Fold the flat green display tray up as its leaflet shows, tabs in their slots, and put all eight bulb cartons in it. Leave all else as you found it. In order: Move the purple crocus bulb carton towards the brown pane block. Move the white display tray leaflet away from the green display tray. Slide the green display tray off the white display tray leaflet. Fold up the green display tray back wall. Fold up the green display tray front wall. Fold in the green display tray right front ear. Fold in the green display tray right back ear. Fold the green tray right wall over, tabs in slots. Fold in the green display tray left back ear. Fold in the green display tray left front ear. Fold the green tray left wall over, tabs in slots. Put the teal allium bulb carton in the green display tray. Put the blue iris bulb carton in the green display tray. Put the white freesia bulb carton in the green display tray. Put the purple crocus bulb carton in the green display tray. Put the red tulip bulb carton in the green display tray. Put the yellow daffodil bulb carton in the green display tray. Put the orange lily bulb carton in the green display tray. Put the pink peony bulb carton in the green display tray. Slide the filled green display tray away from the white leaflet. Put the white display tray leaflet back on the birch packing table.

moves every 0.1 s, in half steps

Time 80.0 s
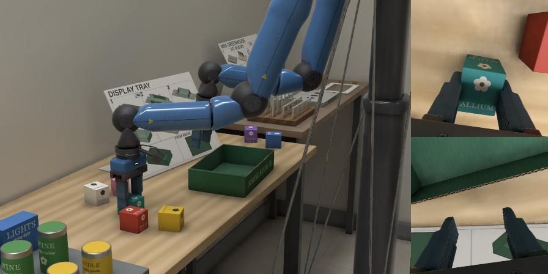C516 R496645724487599508452501412060e581593738 L449660635500600499445499417045e528591643

R506500505 L500492500
R536500535500494497500 L500452500
R570500568499488496500 L500412500500500500492
R588500582498486494500 L506394505501504502500
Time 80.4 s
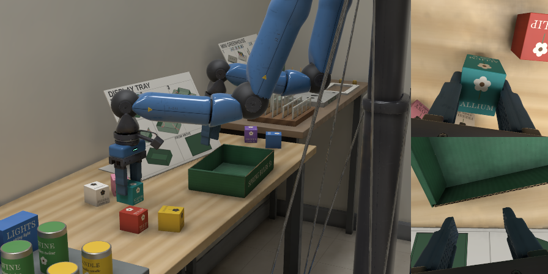C516 R506645734489599506457501410060e589595741 L449648635500600499444500417045e528591643

R592502584498486494500 L519398519500510500500
R589502583499486496500 L544434549499524498500
R586502583498486494500 L567474577499540498500
R585502581500484493500 L582496594502548499500
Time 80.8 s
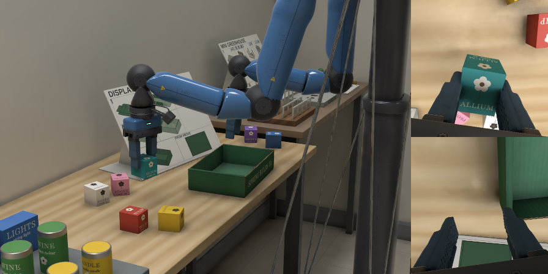C516 R525646752493600503468501405060e607596744 L460636647500600499427499431045e536594646

R586502583500484493500 L587504600502552499500
R586502583501486494500 L588506599502552499500
R586500583501486494500 L588506599502552499500
R588500582500486493500 L589508601502552499500
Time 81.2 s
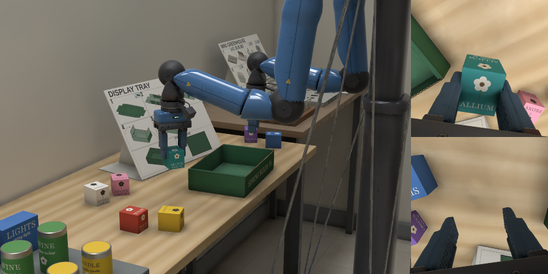C516 R544646770496600502479501402060e619595738 L479637669499600499406499465045e552596648

R586502583498486494500 L588508602502552499500
R586502583498486494500 L587506600502552499500
R581502579501486494500 L588506602502552499500
R551502549 L588508602502552499500
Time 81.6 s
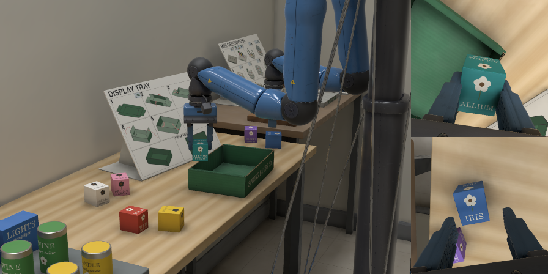C516 R562646787499600500489499401060e618594730 L498639692499600499400499503045e560596645

R517502517500498497500 L589508601503552498500
L589506601503552498500
L582506594502550499500
L551504559502532499500
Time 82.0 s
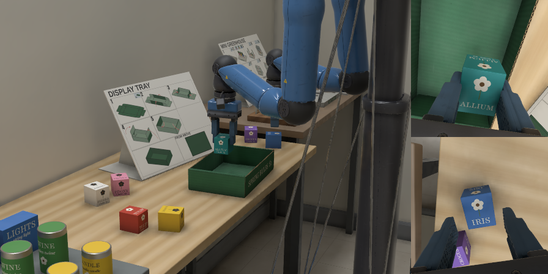C516 R563646788500600500489500401060e617595730 L515640712499600499408499539045e559597646

L518500521
hold
hold
hold
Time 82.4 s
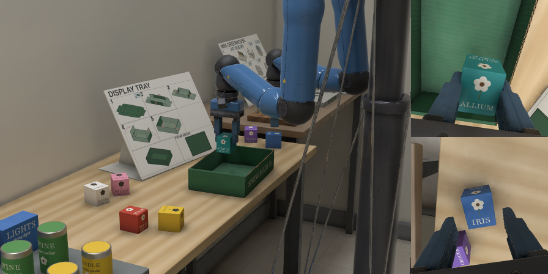C516 R563646788500600500489500401060e617595730 L516640713500600500409500540045e559597646

hold
hold
R500498503
hold
hold
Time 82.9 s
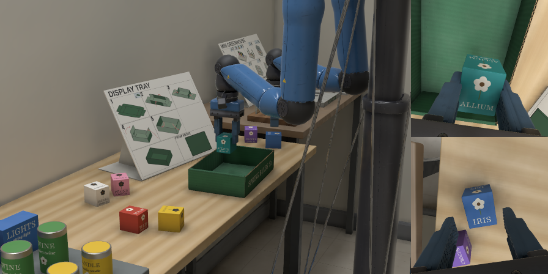C516 R563646788500600500489500401060e617595730 L516640713500600500409500540045e559597646

hold
R499544498 L500532500
R496584498502500499500 L498564501
R498570497 L498576501
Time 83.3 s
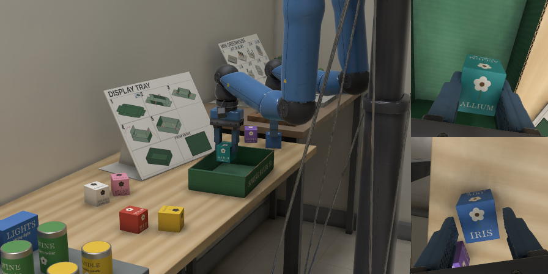C516 R562657788501600500489500401060e617595730 L516649713500600500409500540045e559597646

R500534500 L498570501
R500512500 L500550500
L502526499
L502510499
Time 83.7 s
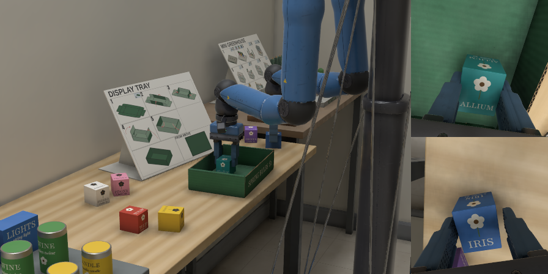C516 R562660788501600500489500401060e617595731 L516659713500600500409500540045e559596645

hold
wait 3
R500500500500500500478 L500500500500500500513
hold
hold
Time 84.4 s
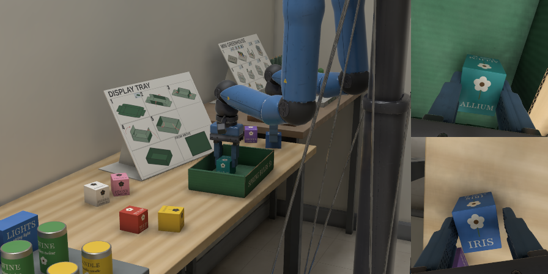C516 R562660788501600500489500401060e617595730 L516659713500600500409500540045e559597645

hold
hold
hold
hold
R500500500500500500492
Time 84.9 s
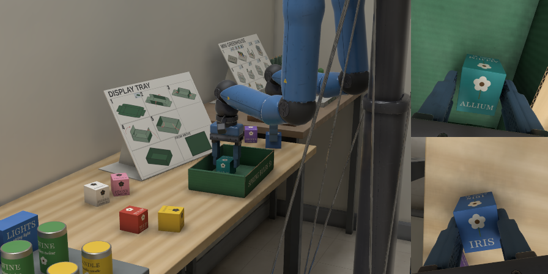C516 R562660788501600500489500401045e617595731 L516659713500600500409500540058e559596645

R500476500 L500474500
R500432500 L500432500
R499402496500498500500 L482418489499494498500
R499396488500496500500 L447438469499480498500
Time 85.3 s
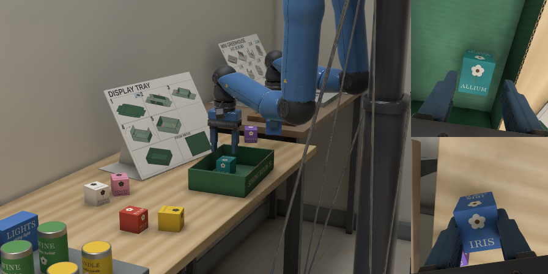C516 R562644787500600501490501401044e618594730 L513646711500600500407500537058e559596646

R487418462500484500500 L417466452500470500500
R469456421499464498500 L398490439500464500500
R459488391499452498500 L390502435498460501500
R455502379498448501500 L388504433498458501500
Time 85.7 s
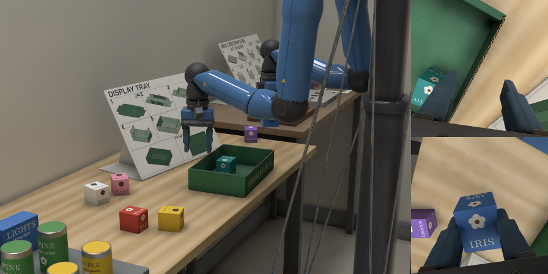C516 R555636769501600502517501402044e624594733 L491644698500600500400500510058e555596649

R454506377497446502500 L388504433498458501500
R453508376496444501500 L388504433498458501500
R453508376497444500500 L388506433498458501500
R453508376497444500500 L387506434498458501500
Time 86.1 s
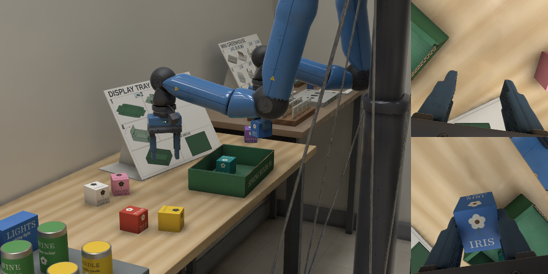C516 R545638743500600501556501417044e625594743 L467645684500600500402500478058e542595653

R453508376497446500500 L387504434498458501500
R454508374498444501500 L387504432498458501500
R454506374498444501500 L387504432500458500500
R454506374497446500500 L388502433500458500500
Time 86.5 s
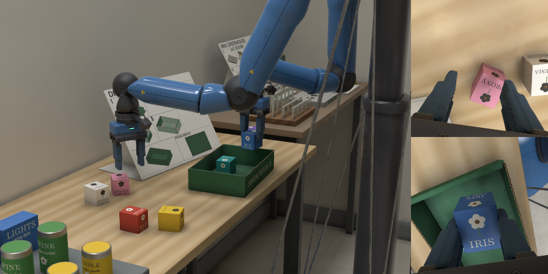C516 R535640716500600501585501447044e610596746 L442646669501600500414501449058e523589654

R465504402497458500500 L388502433498458501500
R483502453498480501500 L388504433498460501500
R496500488498494501500 L415502449498468501500
L461498477
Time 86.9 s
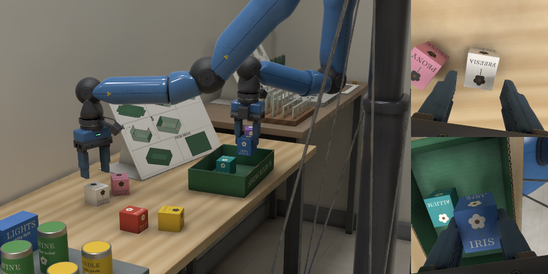C516 R532640706499600500591501460044e602596742 L422647657501600500430501428058e501576651

hold
hold
hold
R500500500 L499500498
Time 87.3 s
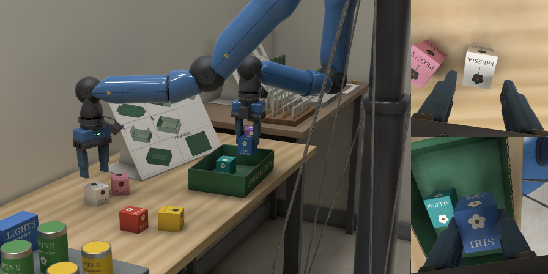C516 R532640706499600500591501460044e602596742 L422646657501600500430500428058e500575651

hold
R497500500 L496502498
hold
R500500500 L500498500
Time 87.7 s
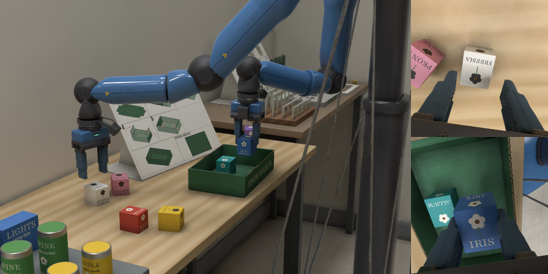C516 R531640706499600500591501460044e602596742 L421647656501600500430500428058e500575651

hold
hold
R501532502 L506544501501498502500
R501564502499500498500 L511582502
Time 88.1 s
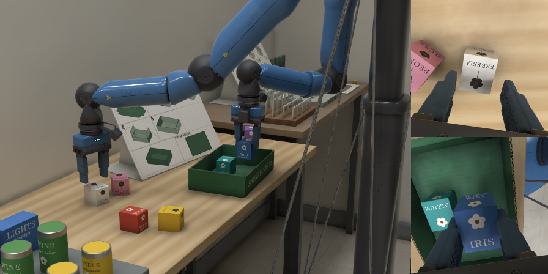C516 R532645706500600500591500460044e602596743 L423653657500600500431500428058e500575651

R503576500 L508568501
R502570499500500500500 L501534502
R502550499 L500512500
R500526500
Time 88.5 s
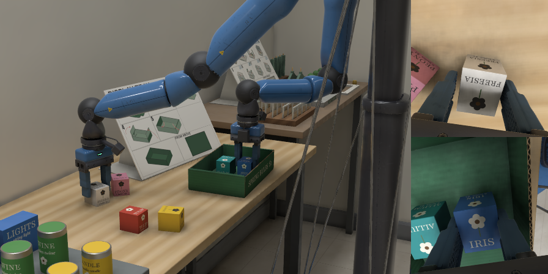C516 R532659706500600500591500460044e603596743 L423660657500600500431500428058e497573651

R500510500
hold
hold
hold
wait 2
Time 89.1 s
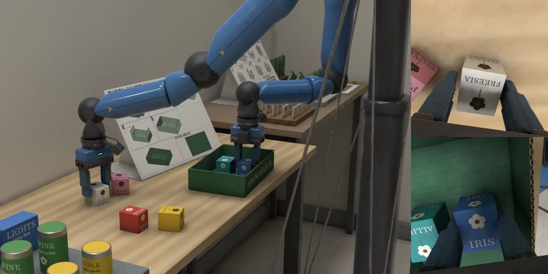C516 R532659706500600500591500459044e603596743 L423660657500600500431500428058e498573651

L503498500
hold
L501500502
hold
hold
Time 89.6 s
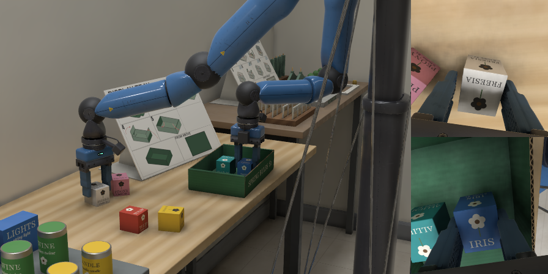C516 R532659706500600500591500459044e603596743 L423660657500600500431500428058e498573651

R500500500500500500513 L500500500500500500480
hold
hold
hold
hold
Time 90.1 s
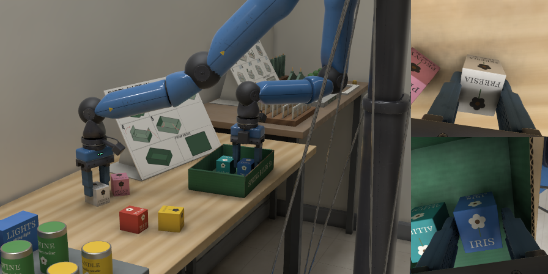C516 R532659706500600500591500459057e603596743 L423660657500600500431500428045e498573651

hold
R500492500 L500492500500500500492
R501452502 L500454500
R502414509 L503414500
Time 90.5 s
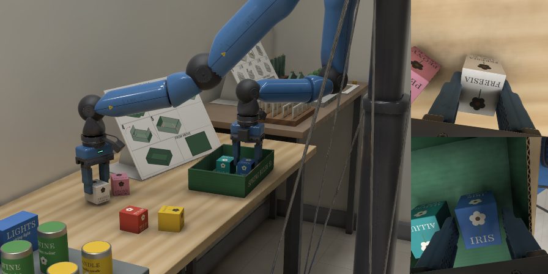C516 R532655706500600500591500459057e603597743 L423656657500600500431500428045e500575651

R507424547500496500500 L508396501500502500500
R514456589500490500500 L520402507500508500500
R516482620500486500500 L555436521500524500500
R517498634502486499500 L594472533499540498500
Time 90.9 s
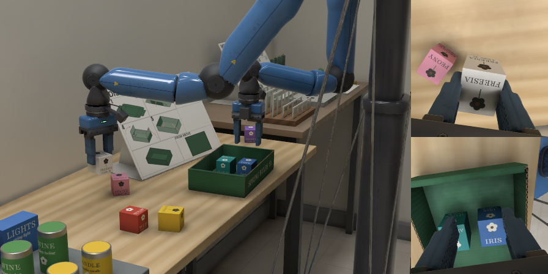C516 R534644723500600499594500465057e610596745 L429637659499600500425499434045e509582651

R519504637502486499500 L615496537499550498500
R518504636503486500500 L621504540499554498500
R517504634503486500500 L623508538500554497500
R518506636503486500500 L621510540500554497500
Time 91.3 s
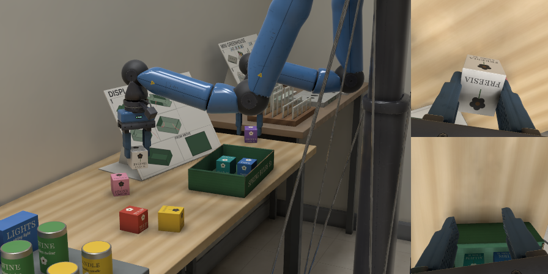C516 R537644753500600499597500475057e616596742 L454637668499600500405499468045e532592652

R517506637503486500500 L621510540500554497500
R518506639502486499500 L623508541499552498500
R518504639502486499500 L623508541500552500500
R519504637503484500500 L623510541502554499500
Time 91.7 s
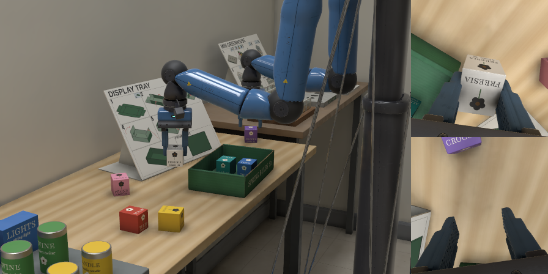C516 R541646782500600498599500486057e608596741 L481639677499600499400499507045e554596648

R519504637504484499500 L624510540500554497500
R518504626503486498500 L615508537500550497500
R511502579 L571504522502532499500
R503500528 L523502508
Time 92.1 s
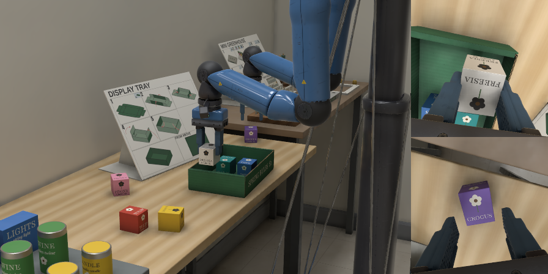C516 R544647807500600499600500495057e598596750 L503640684499600500408499540045e568596639

hold
hold
hold
R501500502
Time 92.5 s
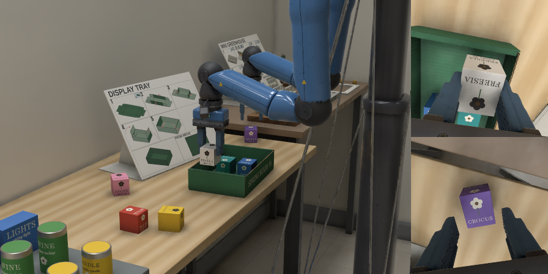C516 R544646807501600500600499495057e598596750 L503640684500600500408500540045e568596639

R502500503
hold
hold
R502498499
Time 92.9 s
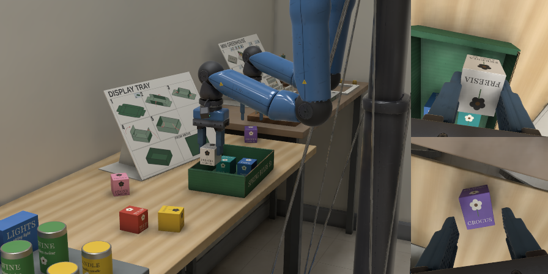C516 R544647808501600500600499495057e598596750 L503640684500600500408500540045e568596639

hold
hold
R497544500501498502500 L502532499
R494582499 L502564499
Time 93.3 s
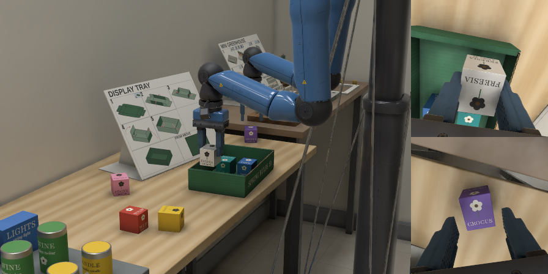C516 R544650807500600500600500496057e599596750 L503643684500600500408500540045e569596639

R497570500 L500574500
R498534501 L500570500500502500500
R500512500 L502550499
L502528499
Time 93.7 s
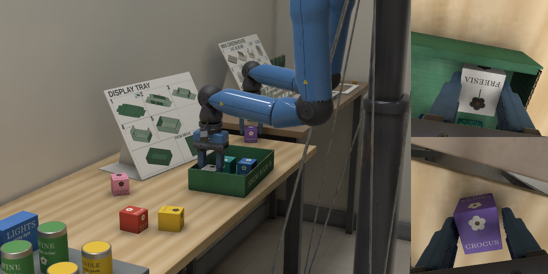C516 R543660807500600500600500496057e599596750 L503658684500600500409500541045e569596639

hold
L500502500
hold
hold
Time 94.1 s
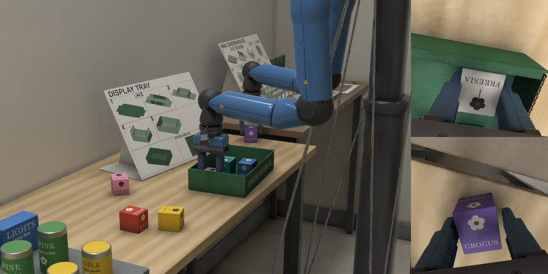C516 R544660807500600500600500496057e599596750 L503659684500600500409500541045e569596639

hold
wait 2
R499498498
hold
hold
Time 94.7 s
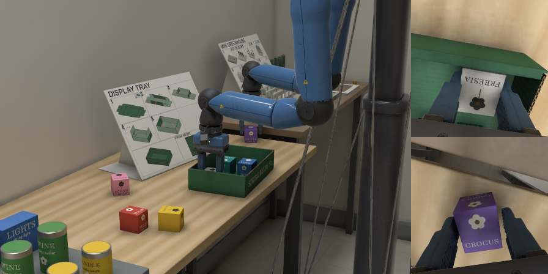C516 R543660807500600500600500496057e599596750 L503659684500600500409500541045e569596639

hold
R500500500500500500480 L500500500500500500513
hold
hold
hold
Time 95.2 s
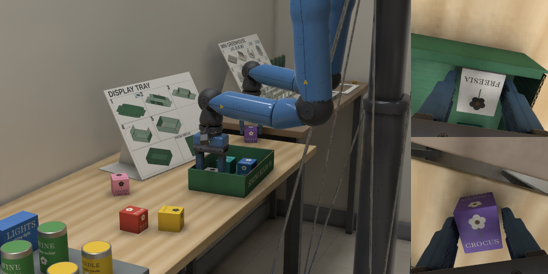C516 R543660807500600500600500496049e599596750 L503659684500600500409500541058e569596639

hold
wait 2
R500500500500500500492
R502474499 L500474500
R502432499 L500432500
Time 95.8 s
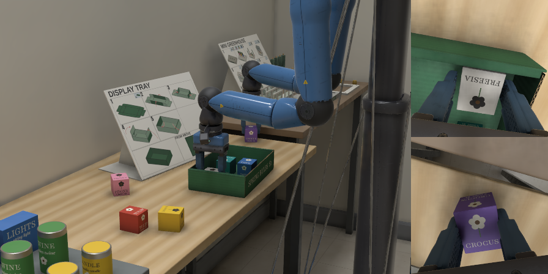C516 R543658807500600500600500496044e599596749 L503657684500600500409500541058e569596639

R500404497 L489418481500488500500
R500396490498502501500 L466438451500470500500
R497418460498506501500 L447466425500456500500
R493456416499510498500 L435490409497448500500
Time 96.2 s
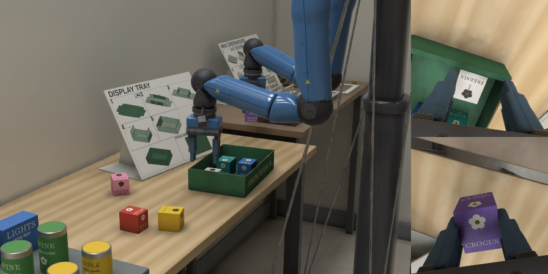C516 R543638803499600500600501494046e600596748 L497644675500600501403500522058e569596641

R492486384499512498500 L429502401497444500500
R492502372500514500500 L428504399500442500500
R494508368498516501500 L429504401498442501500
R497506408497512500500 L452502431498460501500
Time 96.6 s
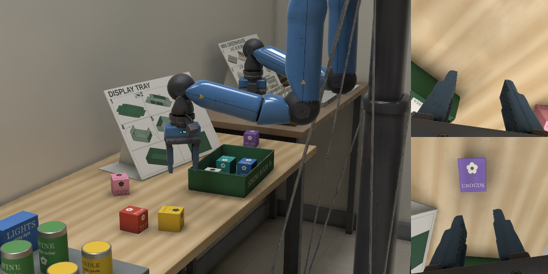C516 R542637777499600501599501483037e611596740 L482644653500600500402500480058e560596646

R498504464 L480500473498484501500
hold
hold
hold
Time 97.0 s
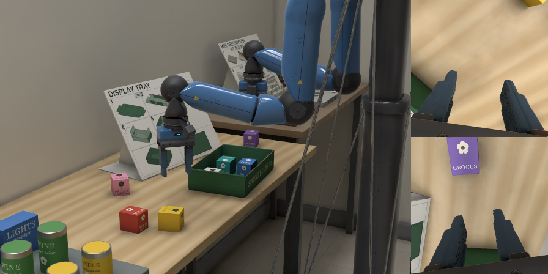C516 R541637772500600500598500481037e612596740 L479644650500600500404500473058e558597646

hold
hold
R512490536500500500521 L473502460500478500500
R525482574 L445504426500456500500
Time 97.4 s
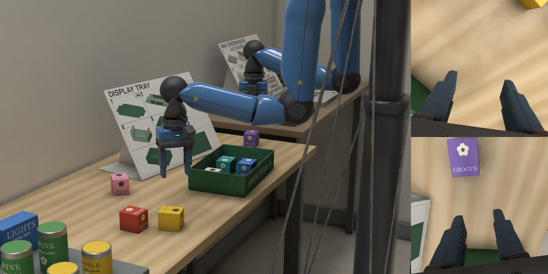C516 R542636775500600500598500481037e612596740 L477644646500600500406500467058e556596646

R529482586 L435504412500448500500
R529482586 L435504412500448500500
R529480586 L435504412500448500500
R529480580 L436504410500448500500
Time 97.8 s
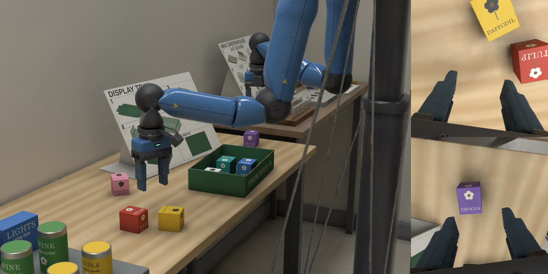C516 R549632794499600499598500481058e605596743 L463646627500600501426501433058e541595642

R520488550 L436502410498448501500
L441502417498452501500
L464500447500470500500
hold
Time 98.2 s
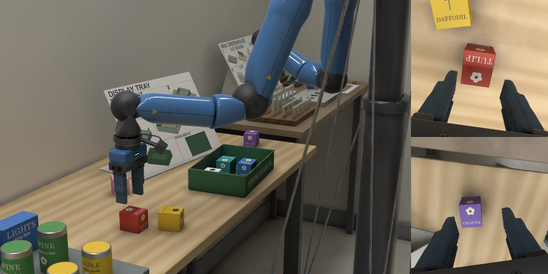C516 R551631801500600500598500481058e603596745 L451646611500600501451501413058e527590635

hold
L501498502498500501500
R501500502
hold
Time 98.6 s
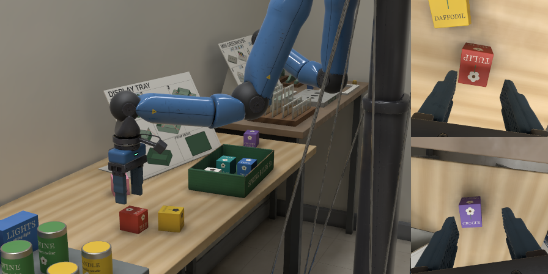C516 R551631801500600500598500481058e603596745 L451646610500600500452500412058e527590635

R491518492500504500500 L504526502
R477550479500508500500 L512568506499498498500
R469572471500512500500 L514578509
R469578468500514500500 L506550505
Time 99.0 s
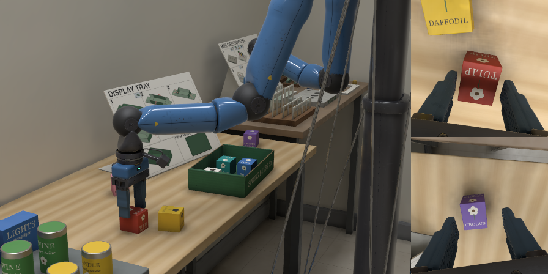C516 R547640797500600500597500476058e604597744 L453657612501600500453500412058e528591636

R474580475501512502500 L503520500
R483584483 L502506499
R493572490500504500500
R499544498500502500500
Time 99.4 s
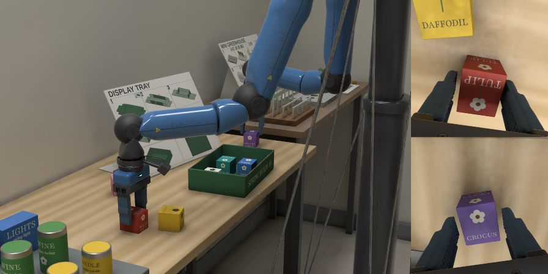C516 R543658793501600500595499470058e605597743 L453660612501600500453500412058e528591636

R498520501
R500506500
hold
hold
hold
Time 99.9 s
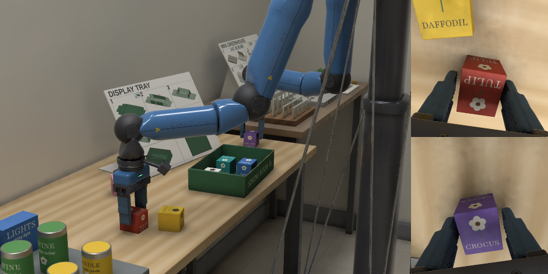C516 R543660793500600500595500470058e605596743 L453660612500600500453500412058e528591636

R500500500500500500480 L500498500500500500480
hold
hold
L500500500
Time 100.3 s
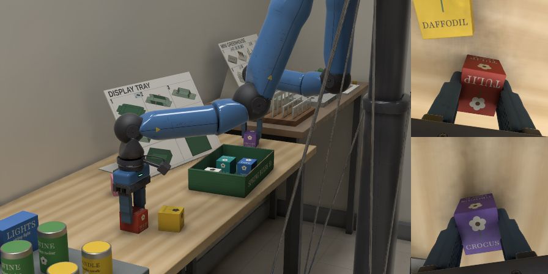C516 R543660793500600500595500470045e605596743 L453660612501600500453500412045e528591636

hold
hold
R500474500500500500492 L500476500500500500492
R500430500 L500430500
R502402496 L502400503500502500500
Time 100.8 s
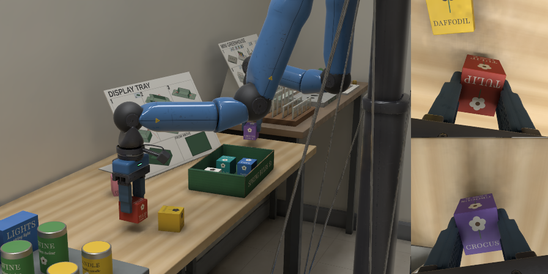C516 R543650793500600501595500470044e605597743 L453650612500600500452500412045e529591636

R502396489 L508394511500504500500
R499418461500502500500 L523416535500516500500
R494458418500504500500 L548456572500536500500
R492488384497506500500 L565488598502550499500
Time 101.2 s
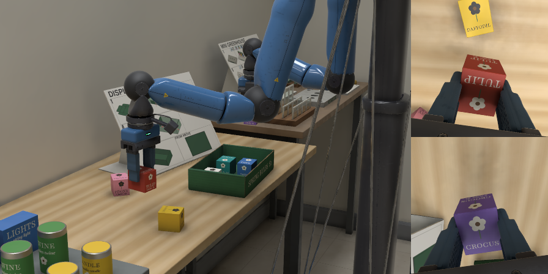C516 R542636780500600501595500468044e608596741 L460636623499600499437499423045e535593640

R492502372497506500500 L574502610502554499500
R492508369498506501500 L576506613502556499500
R492510369498506501500 L576506613502556499500
R492510369 L573508612502556499500
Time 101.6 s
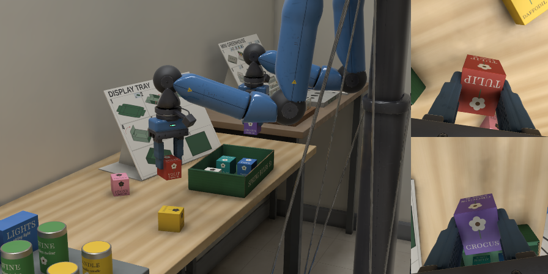C516 R540638752500600502593501464044e617596742 L476637647500600499411499455045e552596646

R491512367496504501500 L573508612502556499500
R491512367496506501500 L574508614502556499500
R491510367497506500500 L574508614502556499500
R495506396497506500500 L575508611502556499500
